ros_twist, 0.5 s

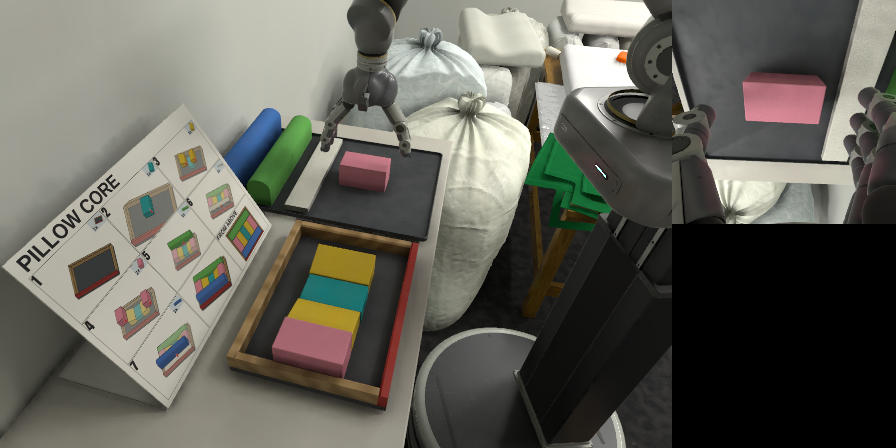R 460 -267 1019, 0 0 -100, 95 -32 0, 151, tips 0 -88 176, 30 86 178, 0 86 178, -30 86 178. Base. Camera 597 624 1572, -6 -74 -66, -100 7 2

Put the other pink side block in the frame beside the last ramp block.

twist: {linear: {x: -0.010, y: -0.031, z: -0.025}, angular: {x: 0.00, y: 0.00, z: 0.00}}
gripper: {position: 0.151}
thumb: {thumb_x: 0.000, thumb_y: 0.000, thumb_z: 0.000}
index: {index_x: 0.000, index_y: 0.000, index_z: 0.000}
middle: {middle_x: 0.000, middle_y: 0.000, middle_z: 0.000}
ring: {ring_x: 0.000, ring_y: 0.000, ring_z: 0.000}
cmd_vel: {linear: {x: 0.000, y: 0.000}, angular: {z: 0.000}}
